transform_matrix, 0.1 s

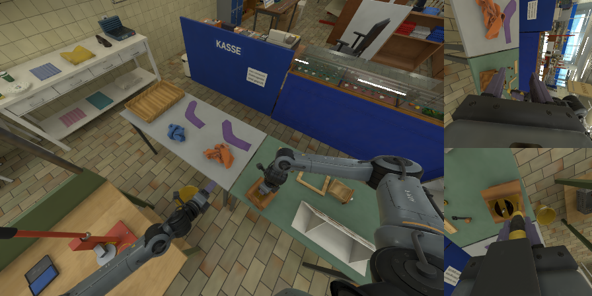R 333 -328 274, 0 0 -100, -28 96 0, 30. L 429 -68 383, 49 -74 -47, 7 -50 86, 51. Base. Camera 222 -29 1056, 48 -22 -85, -42 -91 0
right matrix: -0.959 -0.283 -0.003 0.333 -0.283 0.959 0.003 -0.328 0.002 0.004 -1.000 0.274; gripper: 0.030
left matrix: 0.871 0.072 0.486 0.429 0.453 -0.499 -0.739 -0.068 0.189 0.864 -0.467 0.383; gripper: 0.051
base: 0.000 0.000 0.000

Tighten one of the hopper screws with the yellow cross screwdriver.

right matrix: -0.980 0.200 -0.001 0.332 0.200 0.980 0.004 -0.327 0.002 0.004 -1.000 0.271; gripper: 0.000
left matrix: 0.871 0.072 0.486 0.429 0.453 -0.499 -0.739 -0.068 0.189 0.864 -0.468 0.383
